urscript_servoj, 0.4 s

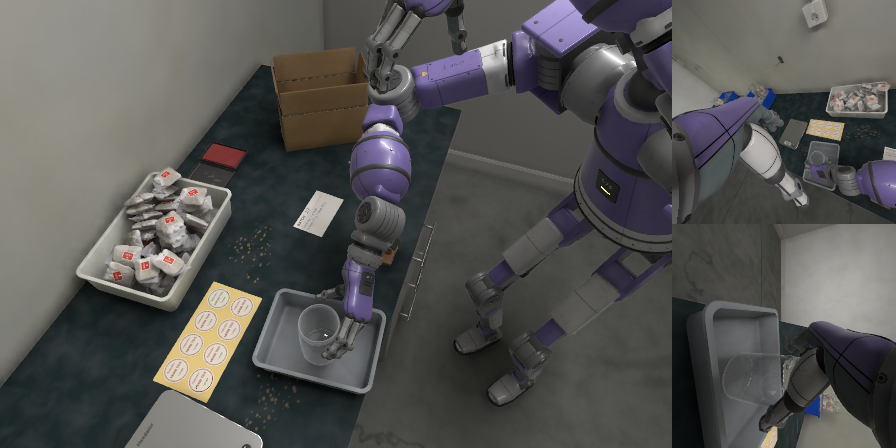R joints 94 35 -86 95 31 -35 -12, 624 -30 92, 70 -12 -71, 17 98 0, 96, tips 15 -12 123, 21 101 126, 4 106 126, -13 107 122. L joints 161 1 -73 61 -94 107 -119, 479 -73 587, 0 0 -100, -100 0 0, 96, tips 15 12 123, 21 -106 124, 4 -106 125, -13 -107 122. Torso joints 402. Camera 767 318 901, -26 -55 -80, -90 43 -1
servoj([1.6394, 0.6072, -1.5025, 1.6632, 0.5497, -0.6031, -0.2168]) # right
rq_move(0) # right
set_thumb([0.015, -0.012, 0.123]) # right
set_index([0.021, 0.101, 0.126]) # right
set_middle([0.004, 0.106, 0.126]) # right
set_ring([-0.013, 0.107, 0.122]) # right
servoj([2.8023, 0.0131, -1.2759, 1.0723, -1.6351, 1.8727, -2.0789]) # left
rq_move(0) # left
set_thumb([0.015, 0.012, 0.123]) # left
set_index([0.021, -0.106, 0.124]) # left
set_middle([0.004, -0.106, 0.125]) # left
set_ring([-0.013, -0.107, 0.122]) # left
set_torso([0.402])

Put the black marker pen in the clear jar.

servoj([1.7088, 0.6605, -1.4630, 1.8496, 0.6015, -0.7559, -0.1879]) # right
set_index([0.021, 0.105, 0.125]) # right
set_middle([0.004, 0.107, 0.125]) # right
set_ring([-0.013, 0.106, 0.122]) # right
